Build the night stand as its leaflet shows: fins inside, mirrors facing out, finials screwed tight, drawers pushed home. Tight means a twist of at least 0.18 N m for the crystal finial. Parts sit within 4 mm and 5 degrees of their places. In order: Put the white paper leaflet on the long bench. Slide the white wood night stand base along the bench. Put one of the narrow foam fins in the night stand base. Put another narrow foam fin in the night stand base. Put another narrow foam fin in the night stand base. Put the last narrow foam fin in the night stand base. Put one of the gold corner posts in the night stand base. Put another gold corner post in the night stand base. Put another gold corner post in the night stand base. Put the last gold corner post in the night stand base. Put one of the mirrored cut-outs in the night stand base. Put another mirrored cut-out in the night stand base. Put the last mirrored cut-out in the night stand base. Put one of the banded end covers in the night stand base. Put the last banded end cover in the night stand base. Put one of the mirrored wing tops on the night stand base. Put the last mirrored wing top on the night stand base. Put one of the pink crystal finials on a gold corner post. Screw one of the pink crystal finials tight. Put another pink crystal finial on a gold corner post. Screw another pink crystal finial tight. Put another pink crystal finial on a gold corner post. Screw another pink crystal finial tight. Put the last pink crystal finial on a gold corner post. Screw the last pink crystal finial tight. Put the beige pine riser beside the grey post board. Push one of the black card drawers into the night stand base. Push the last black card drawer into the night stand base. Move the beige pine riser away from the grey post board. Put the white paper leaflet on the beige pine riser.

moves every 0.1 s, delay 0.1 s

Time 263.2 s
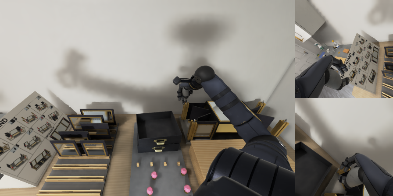C535 R547604394500600501485499599018t515531625i524563625m506563625r490540566l478539559e594595317 L365578326495600503575506434017t515469625i524437626m506437626r490460566l478461559e382543225 E457535

B500500550
L501500501 B500500535
R502500500 B500500518
B505500505
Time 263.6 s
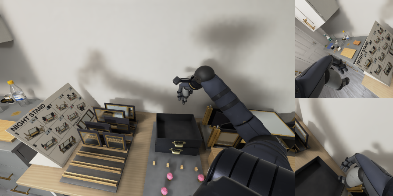C535 R547604394500600501485499599018t515531625i524563625m506563625r490540566l478539559e596595316 L365578326495600503575506434017t515469625i524437626m506437626r490460566l478461559e382543228 E457535

R503501500 L503499502 B518500499
B534500499
B546500499
B550500500
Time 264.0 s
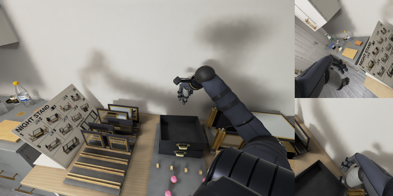C534 R547604394499600502485498599018t515531625i524563625m506563625r490540566l478539559e594596317 L365576327494600503575507434017t515469625i524437626m506437626r490460566l478461559e380543230 E457535

B546500500
B536500500
B520500500
B506500503
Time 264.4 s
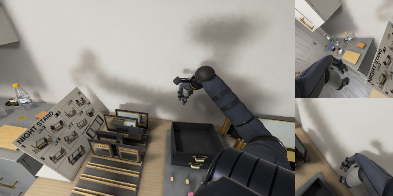C535 R548605393500600501485499599018t515531625i524563625m506563625r490540566l478539559e597596314 L366579326495600502575505434017t515469625i524437626m506437626r490460566l478461559e383543228 E457535

B499500513
B499500527
R497499500 L497501499 B500500541
L495503500 B500500552
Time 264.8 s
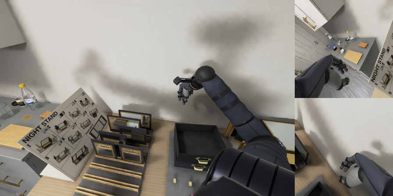C535 R547604394499600501485498599018t515531625i524563625m506563625r490540566l478539559e593596317 L365577327494600503575506434017t515469625i524437626m506437626r490460566l478461559e381543227 E457535

B500500562
R499499499 L500499497 B500500569
L501498497 B500500574
L500499498 B500500576
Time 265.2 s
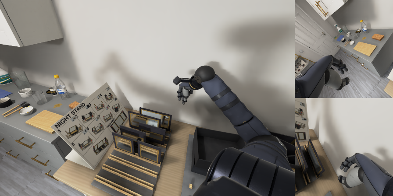C535 R547604394499600501485499599018t515531625i524563625m506563625r490540566l478539559e593595318 L365578326495600502575506434017t515469625i524437626m506437626r490460566l478461559e381543224 E457535

B500500576
B500500574
B500500569
B500500561
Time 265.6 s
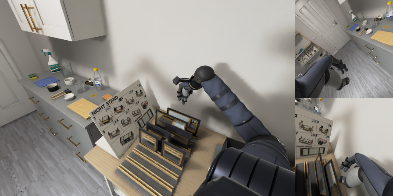C535 R547604394500600501485499599018t515531625i524563625m506563625r490540566l478539559e594595317 L365578326495600503575506434017t515469625i524437626m506437626r490460566l478461559e382543225 E457535

L501499500 B500500551
R502500500 B500500540
L502500502 B500500528
R502501500 B500500514
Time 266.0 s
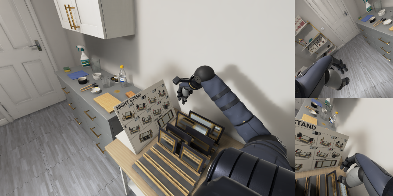C535 R547604394500600501485499599018t515531625i524563625m506563625r490540566l478539559e595595316 L365578326495600503575506434017t515469625i524437626m506437626r490460566l478461559e382543227 E457535

R503500499 L502500502
R502500499
L501499500
hold
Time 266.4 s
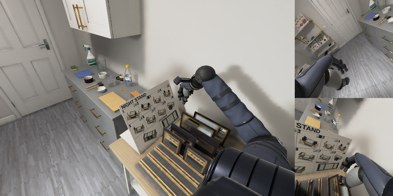C535 R547604394499600501485499599018t515531625i524563625m506563625r490540566l478539559e596596315 L366578327495600503575506434017t515469625i524437626m506437626r490460566l478461559e382543229 E457535

hold
hold
hold
R500499500
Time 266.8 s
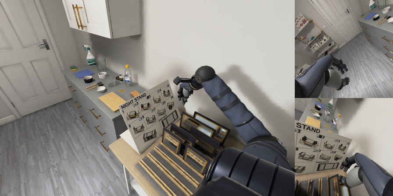C535 R547604394499600501485499599018t515531625i524563625m506563625r490540566l478539559e596596315 L366578327495600503575506434017t515469625i524437626m506437626r490460566l478461559e382543229 E457535

R500491499500498500500
R499481498500494500500
R498468496500488500500
R497459493500482500500
